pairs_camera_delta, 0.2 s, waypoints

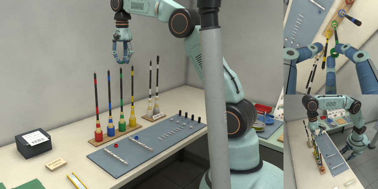R -88 -164 1133, 1 95 31, -73 -21 65, 24, tips 0 -25 147, 15 8 150, -15 9 150. Base. Camera 603, 1 -94 -33

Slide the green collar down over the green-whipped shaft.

position x=-6 y=+0 z=+14 rotation rx=+1.3 ry=-0.7 rz=+0.3 grip=-15 index index_x=-6 index_y=+0 index_z=-2 middle middle_x=+6 middle_y=-1 middle_z=-2 | base forward=+0 left=+0 turn_left=+0.0
